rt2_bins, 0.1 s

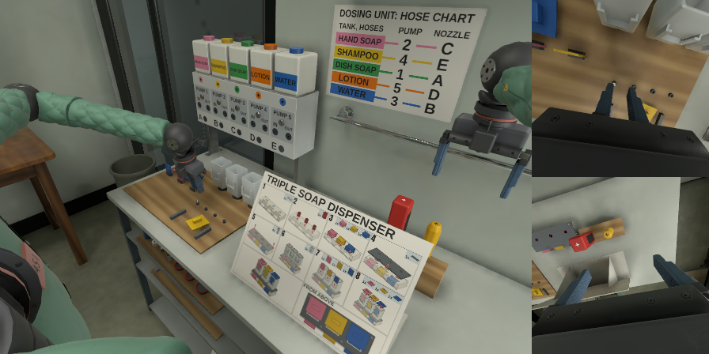R 812 -403 352, 0 0 -100, 0 -100 0, 110. L 647 325 87, 20 0 -98, 1 -100 0, 25. Base. Camera 163 -458 669, 62 59 -52, 68 -73 0

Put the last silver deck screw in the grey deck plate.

0 129 128 128 128 128 128 0 128 130 122 128 126 128 198 128 128 128
